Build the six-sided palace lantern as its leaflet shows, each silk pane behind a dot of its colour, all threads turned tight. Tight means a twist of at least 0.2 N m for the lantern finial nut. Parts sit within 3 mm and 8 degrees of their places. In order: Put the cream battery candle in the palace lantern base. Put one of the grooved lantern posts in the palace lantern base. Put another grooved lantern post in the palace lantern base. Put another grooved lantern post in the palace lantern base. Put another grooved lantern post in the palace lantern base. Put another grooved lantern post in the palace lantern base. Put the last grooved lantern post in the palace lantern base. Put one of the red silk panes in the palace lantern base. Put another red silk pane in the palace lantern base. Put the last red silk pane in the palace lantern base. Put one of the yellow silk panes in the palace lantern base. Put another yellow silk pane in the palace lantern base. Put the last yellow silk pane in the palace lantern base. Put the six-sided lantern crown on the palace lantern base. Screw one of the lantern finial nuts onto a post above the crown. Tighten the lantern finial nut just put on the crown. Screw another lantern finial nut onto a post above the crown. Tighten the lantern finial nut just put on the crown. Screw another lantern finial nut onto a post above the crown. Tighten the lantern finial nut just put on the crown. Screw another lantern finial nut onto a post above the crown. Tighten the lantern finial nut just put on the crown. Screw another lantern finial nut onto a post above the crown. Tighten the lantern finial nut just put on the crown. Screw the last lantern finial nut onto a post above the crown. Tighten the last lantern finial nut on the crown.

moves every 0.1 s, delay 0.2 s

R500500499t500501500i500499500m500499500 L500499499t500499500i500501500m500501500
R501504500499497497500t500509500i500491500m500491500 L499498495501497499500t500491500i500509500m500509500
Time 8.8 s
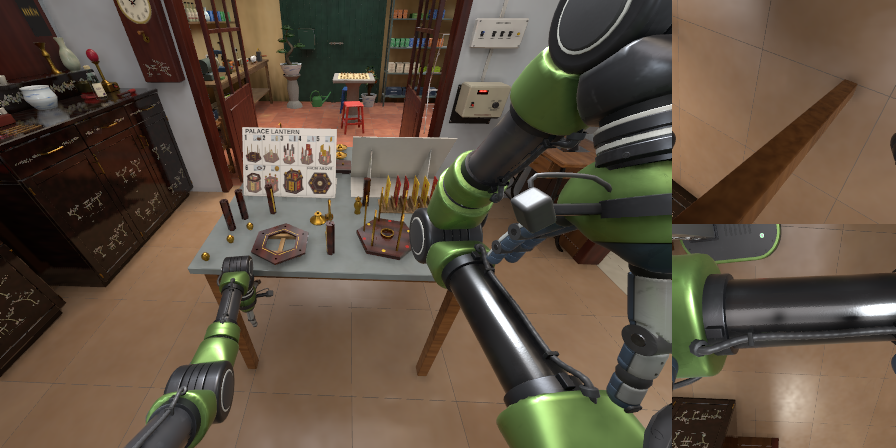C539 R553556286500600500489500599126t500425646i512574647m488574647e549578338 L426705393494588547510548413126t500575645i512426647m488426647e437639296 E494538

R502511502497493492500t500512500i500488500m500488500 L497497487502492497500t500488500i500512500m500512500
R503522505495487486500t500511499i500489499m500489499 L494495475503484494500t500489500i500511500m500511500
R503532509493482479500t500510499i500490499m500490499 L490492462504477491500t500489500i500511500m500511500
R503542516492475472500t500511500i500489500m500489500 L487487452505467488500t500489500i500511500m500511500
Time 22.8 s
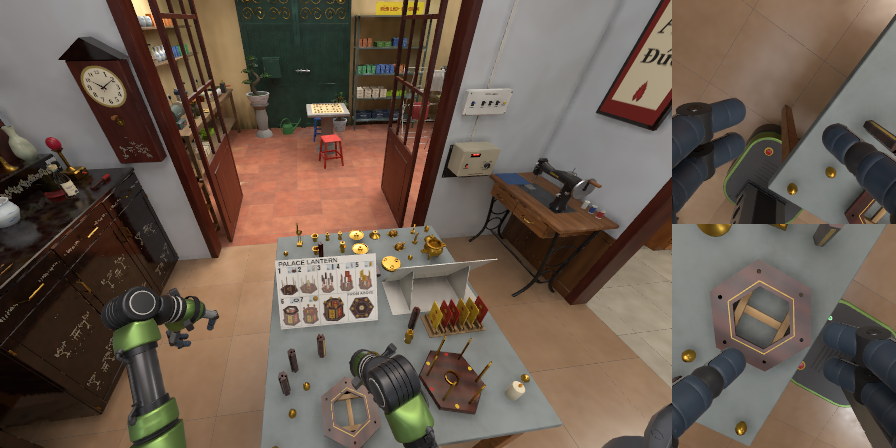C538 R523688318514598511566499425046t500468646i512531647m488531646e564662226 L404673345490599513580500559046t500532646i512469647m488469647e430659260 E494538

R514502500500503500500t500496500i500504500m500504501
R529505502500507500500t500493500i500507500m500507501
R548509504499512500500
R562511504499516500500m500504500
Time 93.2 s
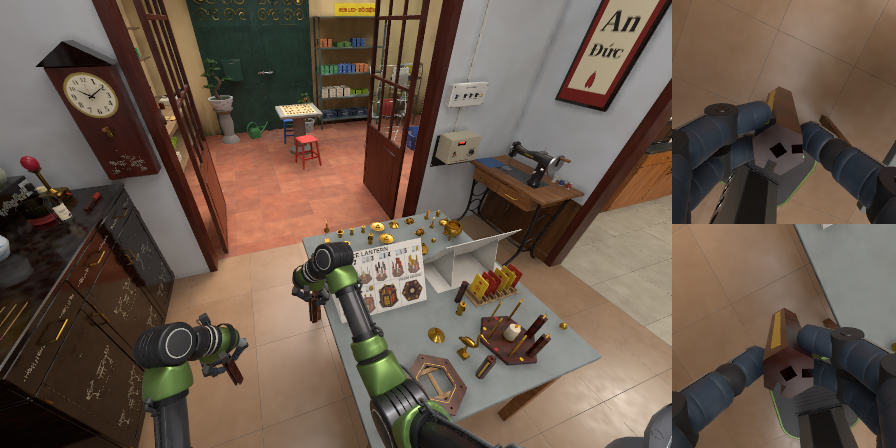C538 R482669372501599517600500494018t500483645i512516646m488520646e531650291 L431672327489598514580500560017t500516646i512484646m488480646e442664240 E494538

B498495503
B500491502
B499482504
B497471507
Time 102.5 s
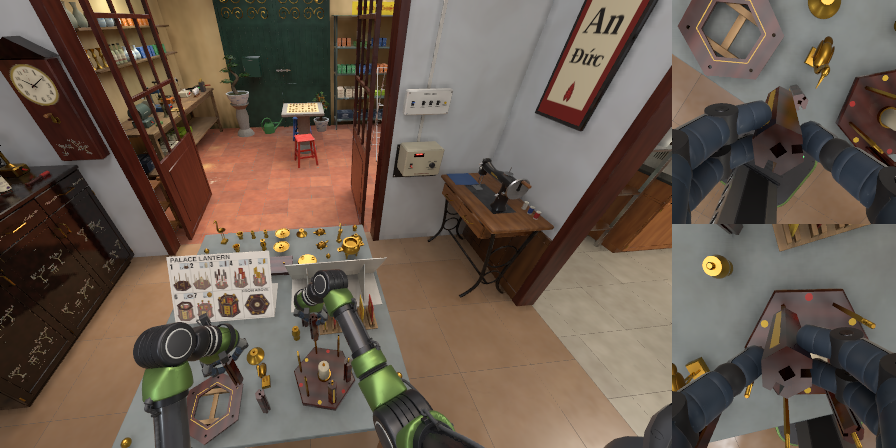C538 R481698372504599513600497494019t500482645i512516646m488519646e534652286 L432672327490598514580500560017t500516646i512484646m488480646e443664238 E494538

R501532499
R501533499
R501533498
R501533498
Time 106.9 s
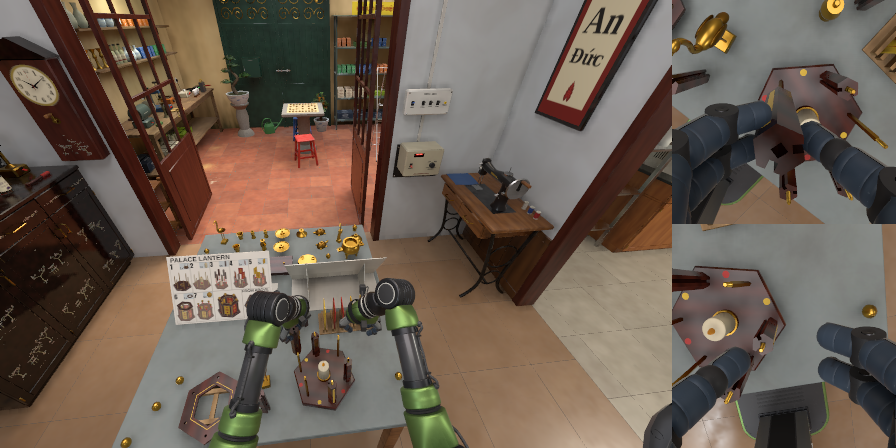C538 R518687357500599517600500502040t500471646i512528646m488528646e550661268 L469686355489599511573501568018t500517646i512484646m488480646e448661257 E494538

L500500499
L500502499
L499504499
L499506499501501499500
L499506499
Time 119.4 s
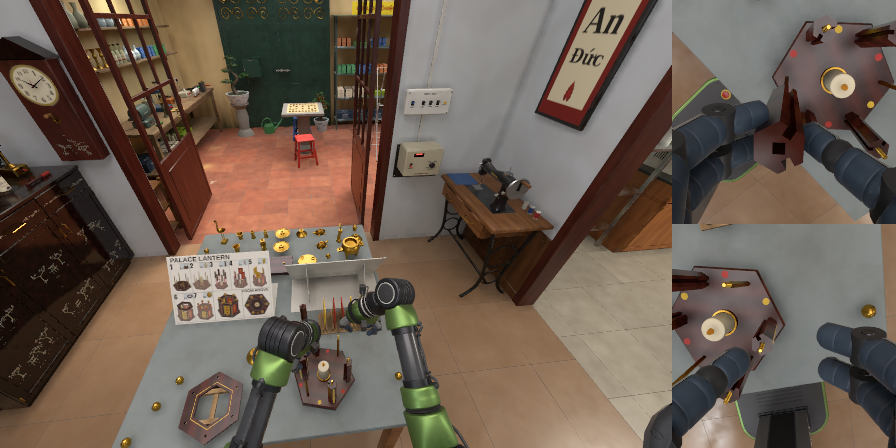C538 R518687357500599517600500502040t500471646i512528646m488528646e550661268 L477687336487599505565504576019t500517645i512483646m488480646e448664243 E494538

L500504499501500500500
L499505498
L500506498
L500506498
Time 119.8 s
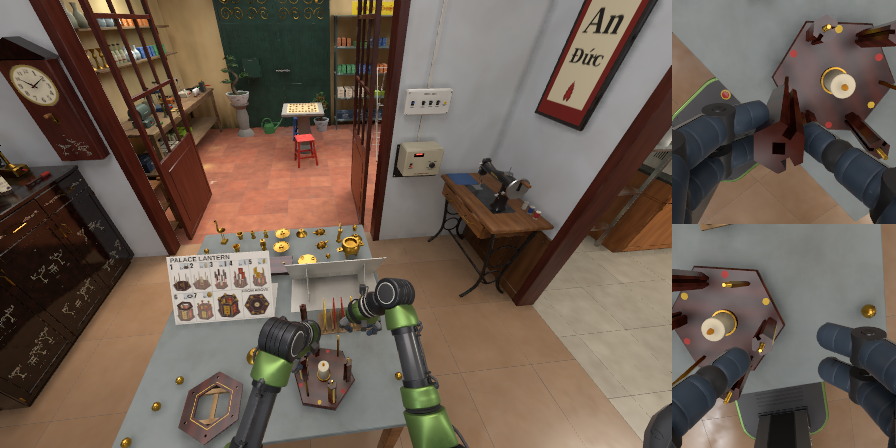C538 R518687357500599517600500502040t500471646i512528646m488528646e550661268 L477688336487599506565504576019t500517645i512483646m488480646e447664242 E494538

L500506499
L500506499
L500506499
L500506499
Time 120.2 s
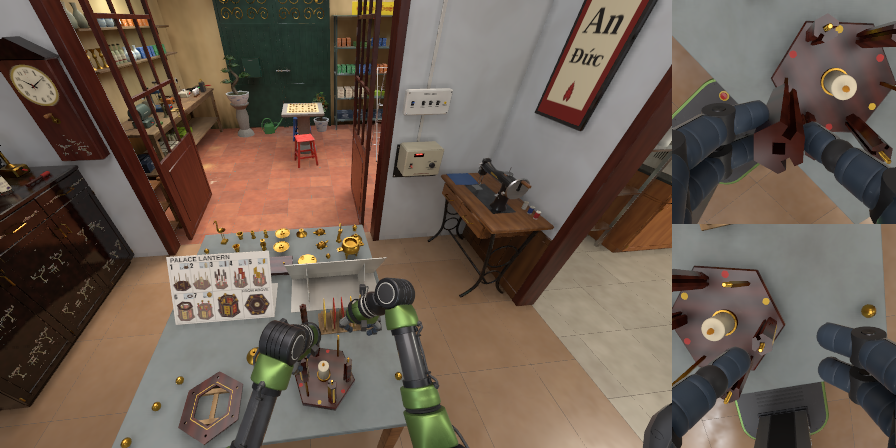C538 R518687357500599517600500502040t500471646i512528646m488528646e550661268 L477690335487599506565504576019t500517645i512483646m488480646e447664242 E494538

L500506499t500490497
L500506499
L500506499
L500505499
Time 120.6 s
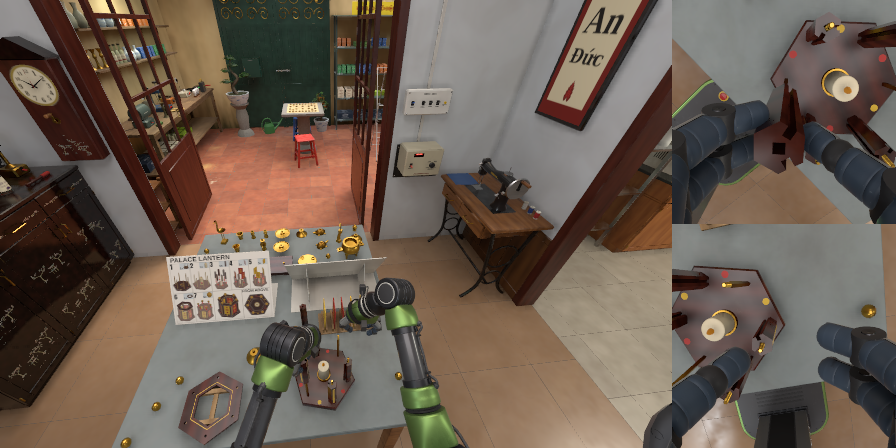C538 R518687357500599517600500502040t500471646i512528646m488528646e550661268 L477693335487599506565504576019t500517645i512483646m488481646e447664241 E494538

L500505499
L500506499
L500506498
hold
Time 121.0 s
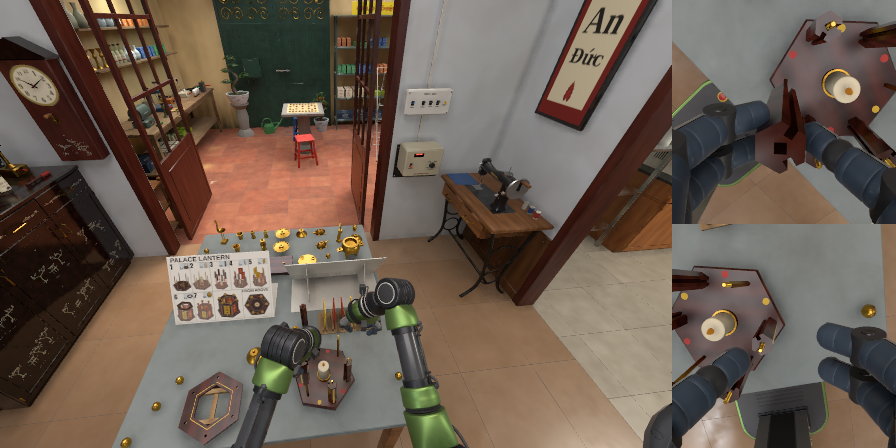C538 R518687357500599517600500502040t500471646i512528646m488528646e550661268 L477695336487599506565504576019t500518645i512483646m488481646e447664240 E494538

hold
L499500499
hold
hold
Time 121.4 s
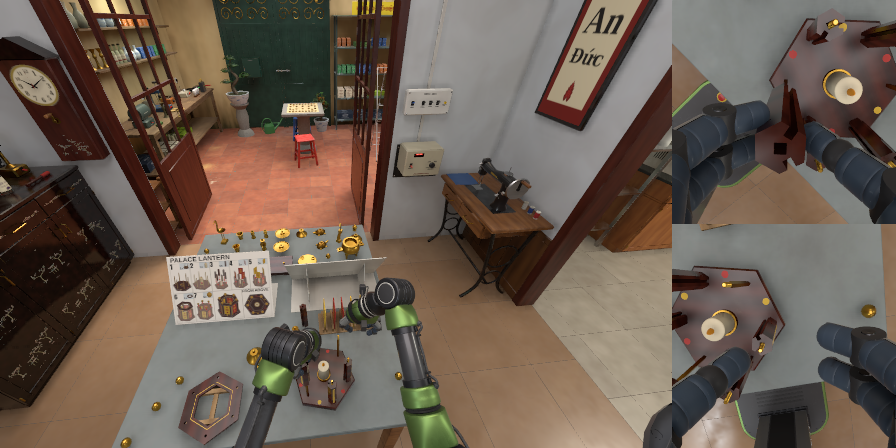C538 R518687357500599517600500502040t500471646i512528646m488528646e550661268 L477696335487599506565504576019t500518645i512483646m488481646e446664239 E494538

L500499499
hold
L500504499
L500514499
L500524498
L500530498
L500532499
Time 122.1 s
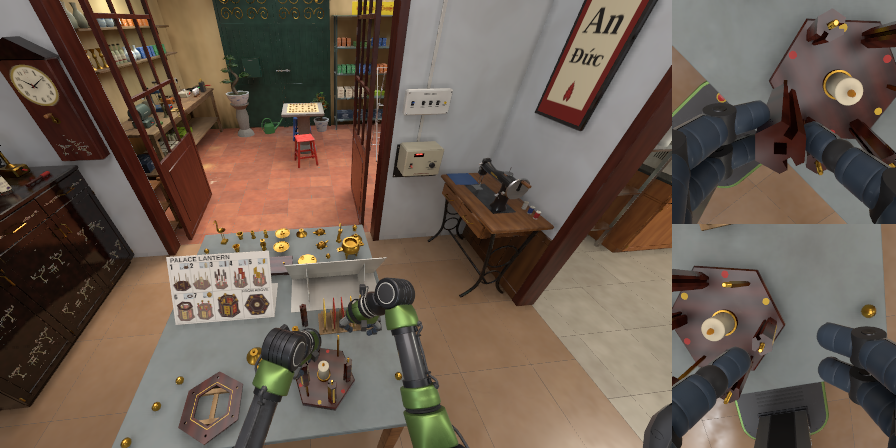C538 R518687357500599517600500502040t500471646i512528646m488528646e550661268 L477698336487599506565504576019t500518645i512483646m488481646e446664239 E494538

L500533499
L500533499
L500533499
L500532499
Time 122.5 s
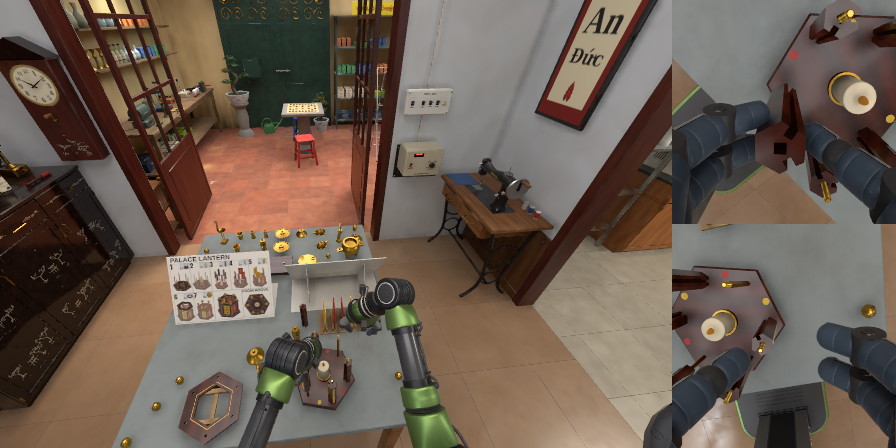C538 R518687357500599517600500502040t500471646i512528646m488528646e550661268 L477711336487599506565504576019t500518645i512483646m488481646e446664237 E494538

L500531499
L500527499
L500520499
L500512499
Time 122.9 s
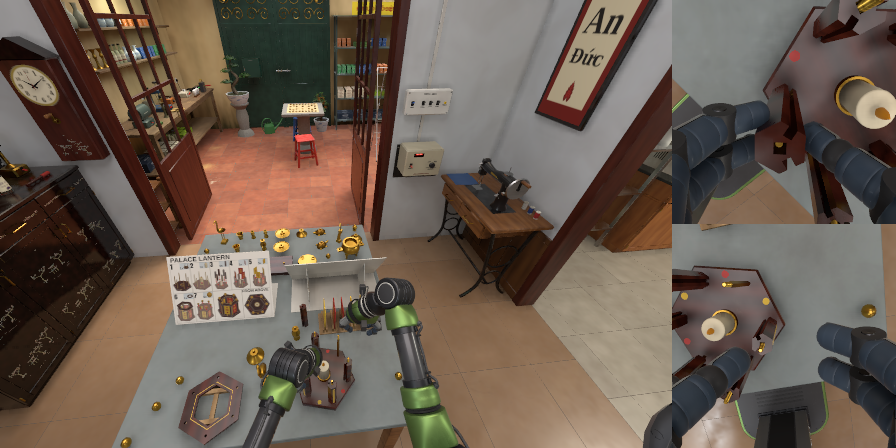C538 R518687357500599517600500502040t500471646i512528646m488528646e550661268 L477722336487599506565504576019t500518645i512483646m488481646e446664237 E494538

hold
hold
hold
Lt500495499i500504499m500507498
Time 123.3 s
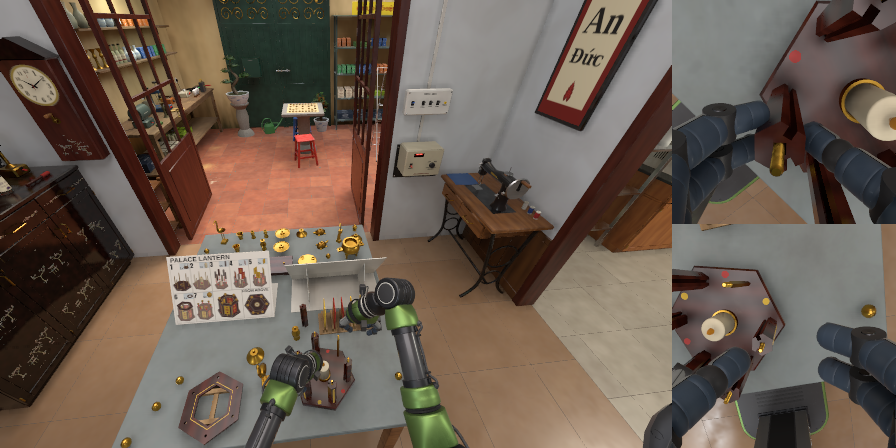C538 R518687357500599517600500502040t500471646i512528646m488528646e550661268 L477726336487599506565504576019t500518645i512483646m488481646e446664237 E494538

Lt500499500i500501500m500500501
Lt500501500i500498500m500498500
Lt500503500i500497500m500497500
Lt500504500i500496500m500497500
Lt500509500i500492500m500493500
Lt500508500i500492500m500495500
hold
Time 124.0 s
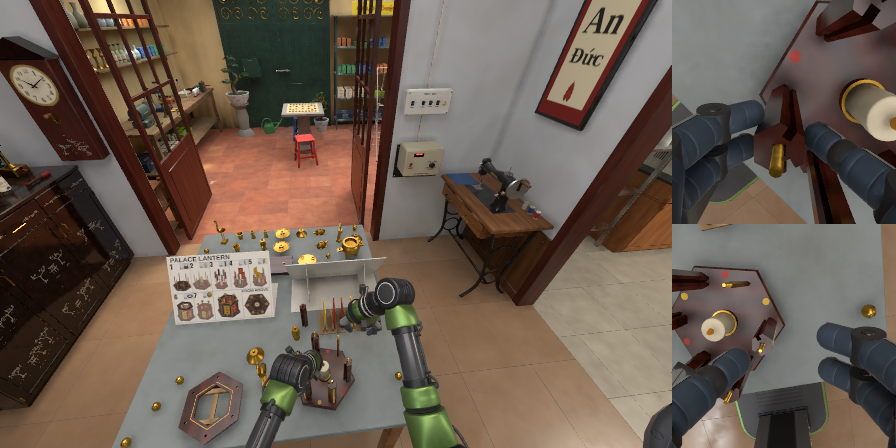C538 R518687357500599517600500502040t500471646i512528646m488528646e550661268 L477726335487599506565504576027t500522646i512479646m488477647e446664237 E494538

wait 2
L500499499
L500498499
L500492499
L500483499
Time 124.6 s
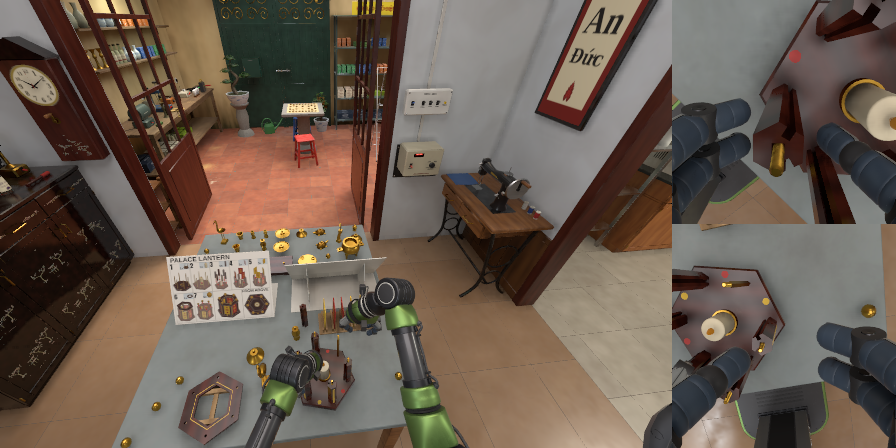C538 R518687357500599517600500502040t500471646i512528646m488528646e550661268 L477726336487599506565504576040t500529646i512472646m488472647e446664237 E494538

L500469499
L500456499
L500444499
L500437499
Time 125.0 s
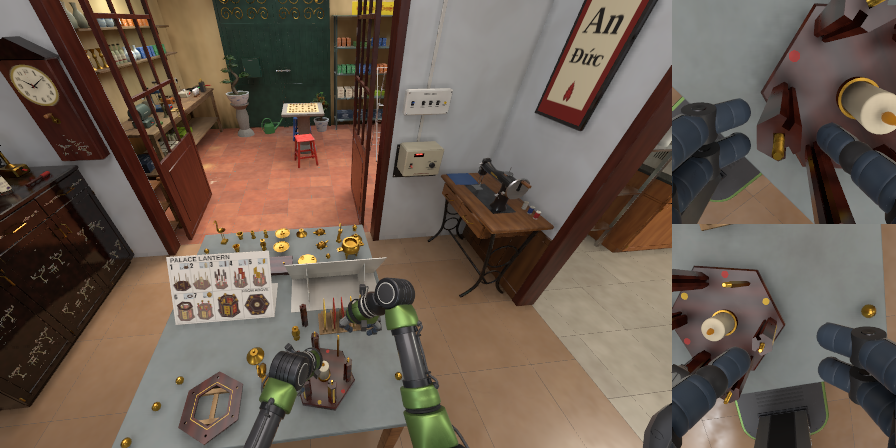C538 R518687357500599517600500502040t500471646i512528646m488528646e550661268 L477721335487599506565504576040t500529646i512472646m488472647e445664236 E494538

L500441499
L500452499
L500468499
hold
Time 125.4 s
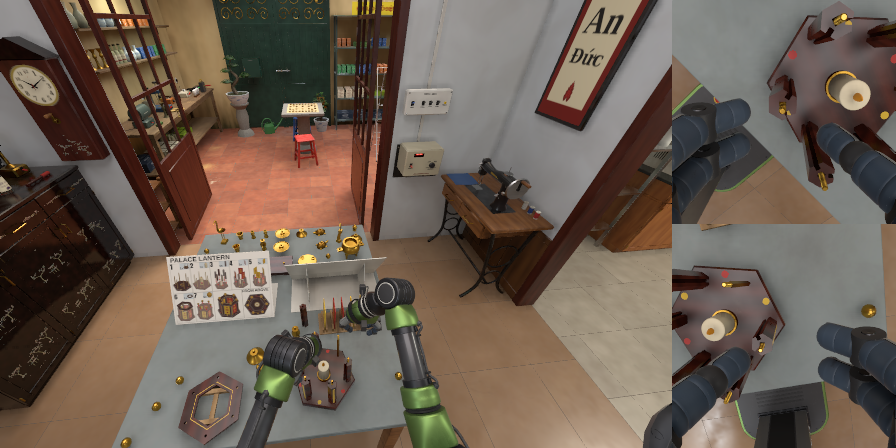C538 R518687357500599517600500502040t500471646i512528646m488528646e550661268 L477699336487599507565503576040t500529646i512472646m488472647e446664239 E494538

L500494499
hold
hold
hold
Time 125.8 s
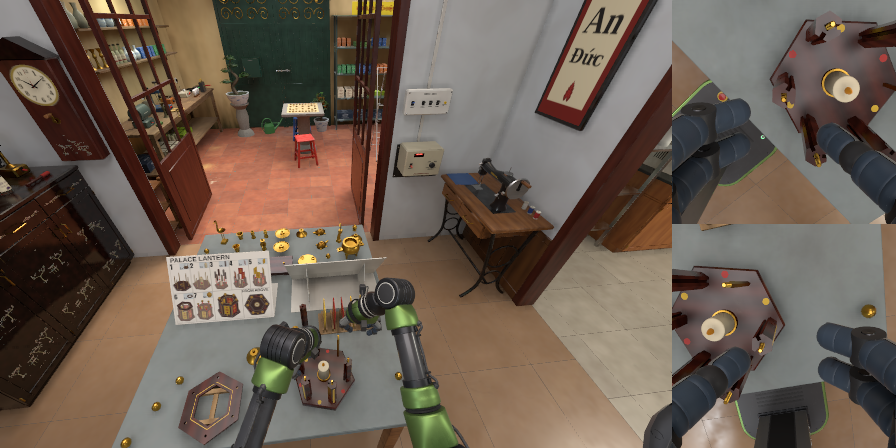C538 R518687357500599517600500502040t500471646i512528646m488528646e550661268 L477693335487599506565504576040t500529646i512472646m488472647e447664240 E494538

B502503504
B507510516
B514521533
B520532550
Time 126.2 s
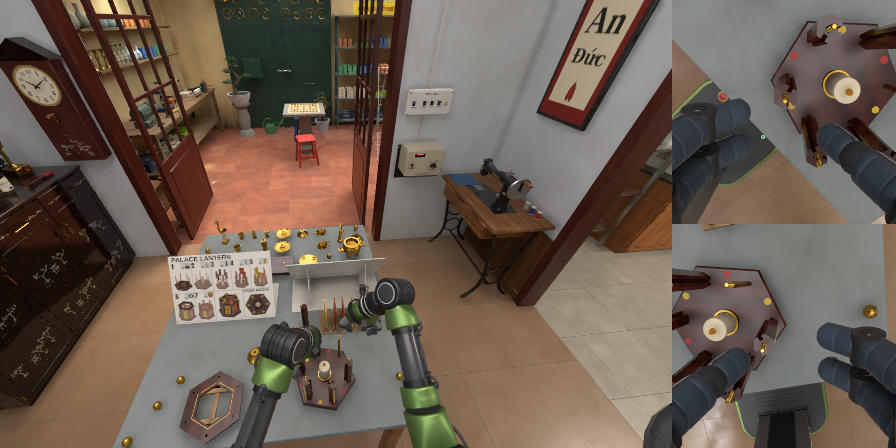C538 R518687357499599517600500502040t500471646i512528646m488528646e548661269 L476693336486599506565504576040t500529646i512472646m488472647e445664241 E494538

B525540561
B527543566
B526543566
B524539561
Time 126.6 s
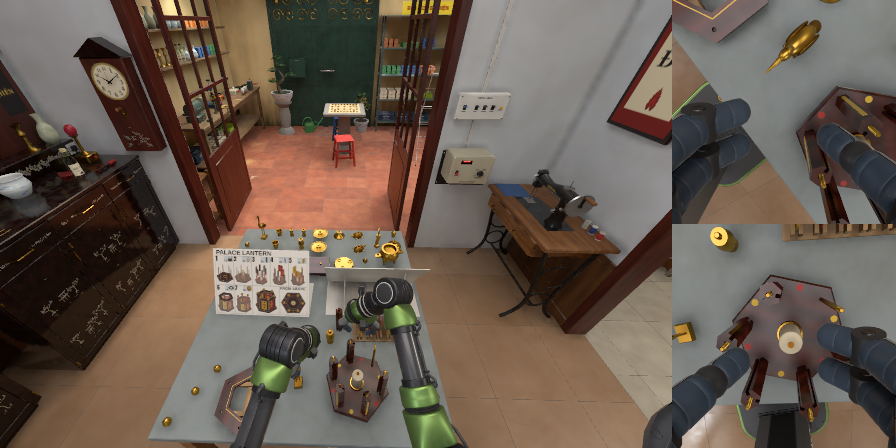C539 R517687357500599517600500502040t500471646i512528646m488528646e549661268 L476694335487599506565504576040t500529646i512472646m488472647e446664240 E494538

B520532550
B514521534
B506510517
hold
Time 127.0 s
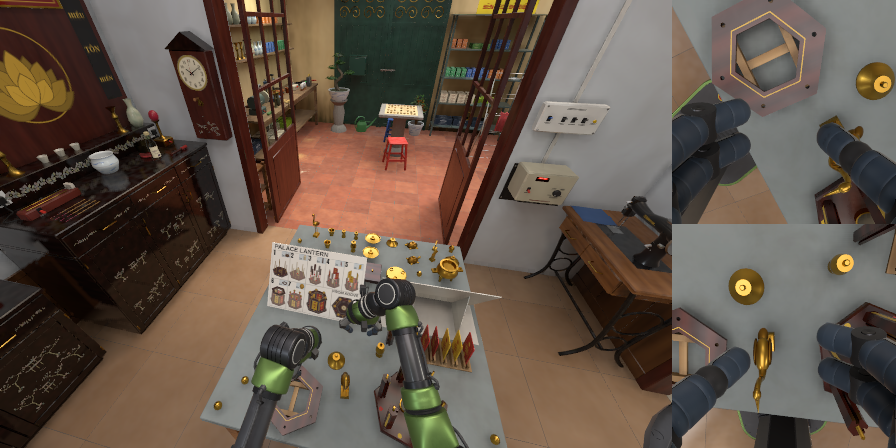C539 R520687356501599517600499502040t500471646i512528646m488528646e553661266 L478693334488599506565504576040t500529646i512472646m488472647e449664239 E494538

hold
hold
hold
hold
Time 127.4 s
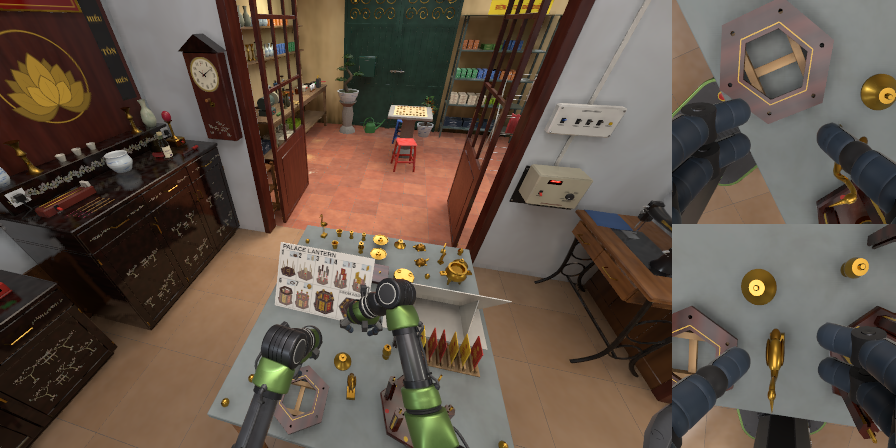C538 R519687357500599517600500502040t500471646i512528646m488528646e549662268 L477693335487599506565504576040t500529646i512472646m488472647e446664241 E494538

hold
hold
hold
hold
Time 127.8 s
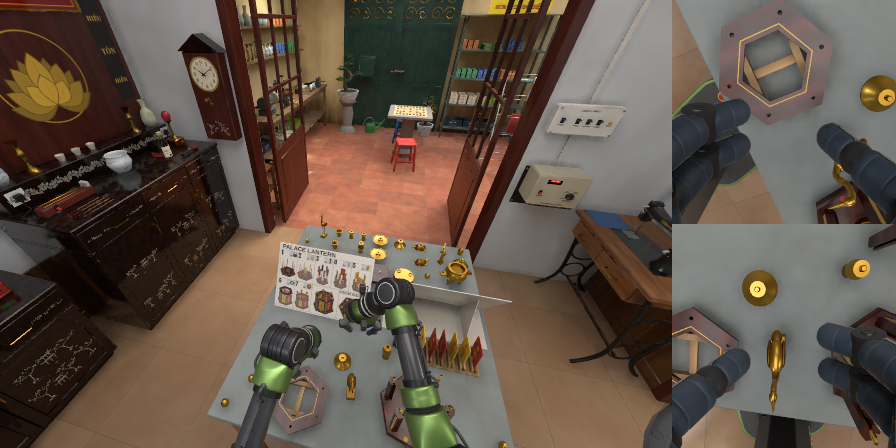C539 R519687357500599517600500502040t500471646i512528646m488528646e550661268 L477693335487599506565504576040t500529646i512472646m488472647e447664240 E494538

hold
hold
hold
R508505505t500497500i500503500m500503500
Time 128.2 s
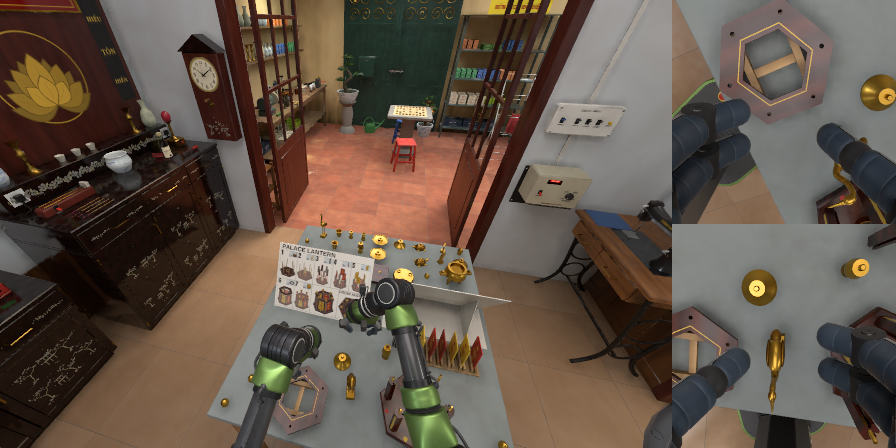C538 R518687357500599517600500502040t500471646i512528646m488528646e549661268 L477693336487599506565504576040t500529646i512472646m488472647e446664241 E494538

R519512511500501500500
R534522519500502500500
R545528526500503500500
R552533531500503500500
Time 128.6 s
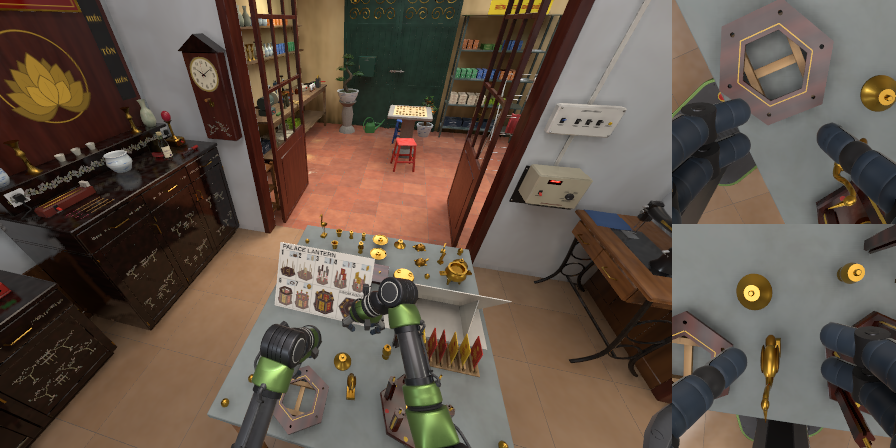C538 R524691361500599516600500501045t500468646i512530646m488530646e551661270 L477693336487599506565504576040t500529646i512472646m488472647e447664241 E494538

R554535533500503500500
R555536533500504500500
R555535532501504499500
R552535530502503499500
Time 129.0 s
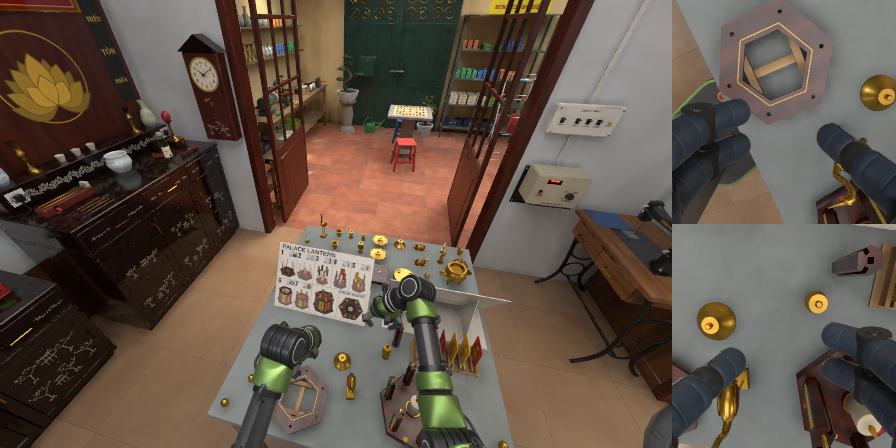C538 R542703372500599516600501497046t500468646i512531646m488531646e555659277 L477693335487599506565504576040t500529646i512472646m488472647e447664240 E494538

R547534526502503499500
R533532518
R518527509
R506518502
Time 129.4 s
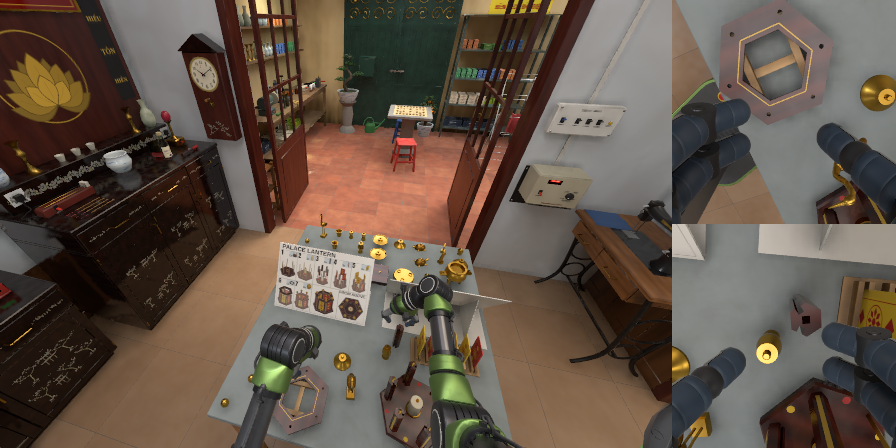C539 R559715382501599517600500493046t500468646i512531646m488531646e561655286 L477693335487599506565504576040t500529646i512472646m488472647e447664240 E494538

hold
R499501499
hold
hold
